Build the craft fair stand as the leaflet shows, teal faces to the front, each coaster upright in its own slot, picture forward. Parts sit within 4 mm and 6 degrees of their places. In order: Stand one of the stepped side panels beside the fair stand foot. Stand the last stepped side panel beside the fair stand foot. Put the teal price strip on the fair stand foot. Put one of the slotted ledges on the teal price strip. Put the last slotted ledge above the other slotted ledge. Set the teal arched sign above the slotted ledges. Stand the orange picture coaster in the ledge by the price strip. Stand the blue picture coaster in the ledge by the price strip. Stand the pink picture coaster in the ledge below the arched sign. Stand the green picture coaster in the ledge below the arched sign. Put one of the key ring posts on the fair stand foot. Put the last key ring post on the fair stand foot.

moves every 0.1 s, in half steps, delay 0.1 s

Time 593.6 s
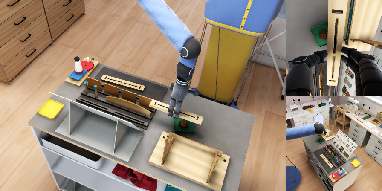C548 R553774464496600492460491409037t500470676i515529678m485529678e498653560

R552516404504500499500e585528417
R552520406503500497500e590534419
R549522409503500497500e594532424
R545526417504500499500e595538430
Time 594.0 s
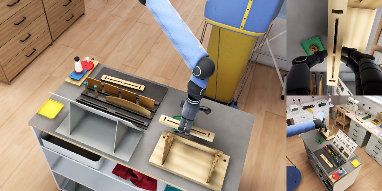C548 R564779444499600497460497408037t500470676i515529678m485529678e518658542

R537524430e588536441
R526522450e563526461
R516518470
R508512487498500501500
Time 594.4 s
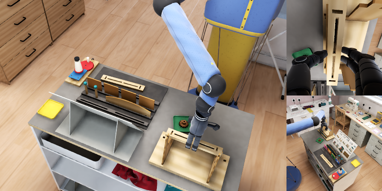C548 R569784434499600498460498408037t500470676i515529678m485529678e532664533

R505506494
hold
hold
R503498501
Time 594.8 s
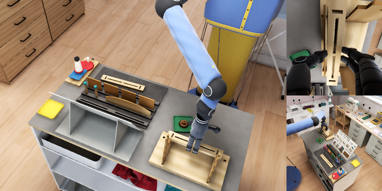C548 R569785433499600497460497408037t500470676i515529678m485529678e533665533

hold
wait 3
R504498501
R504502501502500499500
R504506501
